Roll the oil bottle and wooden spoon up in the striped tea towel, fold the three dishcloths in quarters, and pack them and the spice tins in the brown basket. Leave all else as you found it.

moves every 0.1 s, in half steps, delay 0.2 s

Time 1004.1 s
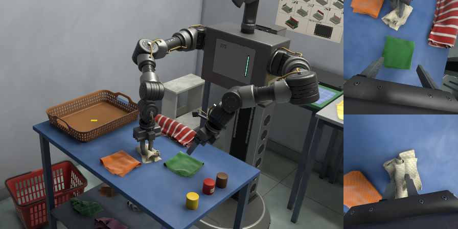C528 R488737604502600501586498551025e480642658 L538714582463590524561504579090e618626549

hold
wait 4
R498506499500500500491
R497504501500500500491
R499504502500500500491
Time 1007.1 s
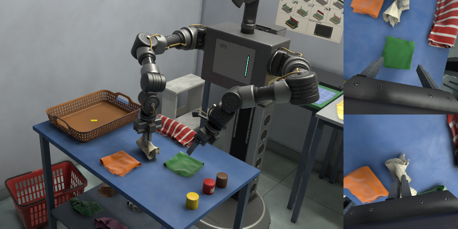C528 R488727604500600500586500551006e479635660 L538714582463590524561504579090e618626549

hold
hold
hold
hold
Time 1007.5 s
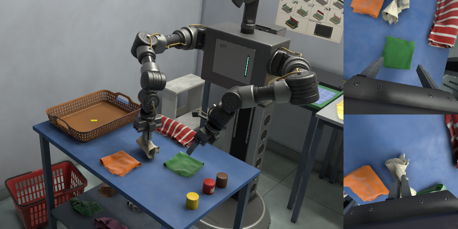C528 R488726604500600500586500551006e479635660 L538714582463590524561504579090e618626549

hold
hold
hold
hold
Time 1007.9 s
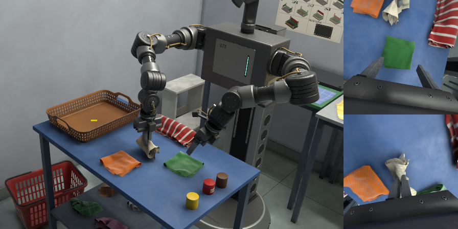C528 R488726604500600500586500551006e479635660 L538714582463590524561504579090e618626549

R499496502
R492480511500498500500
R485464519500496500500
R482456525499494502500
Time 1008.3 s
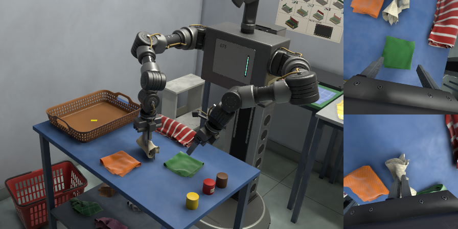C528 R488726604500600500586500551006e478635660 L538714582463590524561504579090e618626549

R483456527499494502500e484452525
R484456525500494500500e489444526
R481456526500494500500
R478464533500492500500
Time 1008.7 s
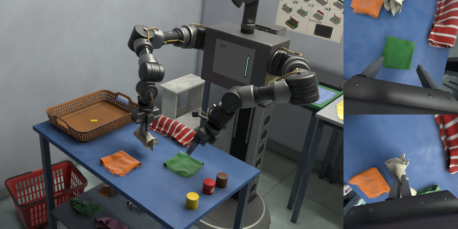C528 R484718609499600500584501554006e474627665 L538714582463590524561504579090e618626549

R474474540501492498500
R469476545501494498500
R469476545500494500500
R469476545500492500500
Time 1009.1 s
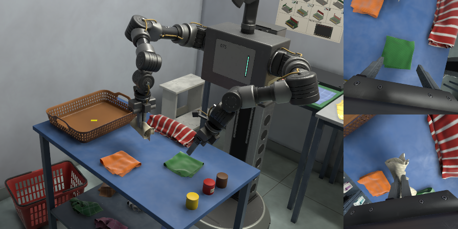C528 R480710616500600500581500559006e470620673 L538714582463590524561504579090e618626549

R472478544500492500500
R472476544500494500500
R469478545502494501500e484478543
R468486546503494499500e484482543
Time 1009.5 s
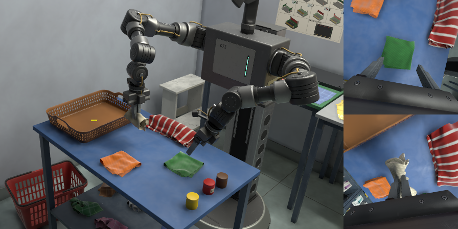C528 R473705625500600499578501563006e464616683 L538714582463590524561504579090e618626549

R467494548501494498500e482492547
R465500549500494500500e480498550
R462500550500494500500e481498551
R464500551500494500500
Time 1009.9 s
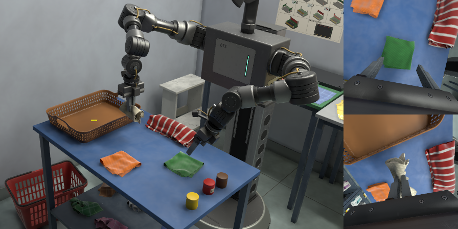C528 R466702635500600500575500566006e460613693 L538714582463590524561504579090e618626549

R465500552502494501500
R465500549502496501500
R465500549500496500500
R464500551500494500500
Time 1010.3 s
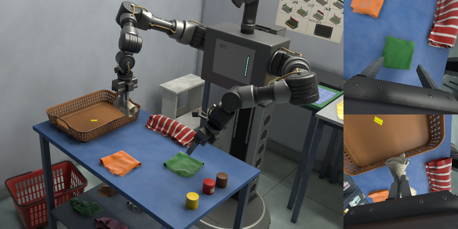C528 R458702646500600500572500570006e456613704 L538714582463590524561504579090e618626549

R465500549500494500500
R470510543500496500500
R475518539500496500500
R476522537502496501500e494508528
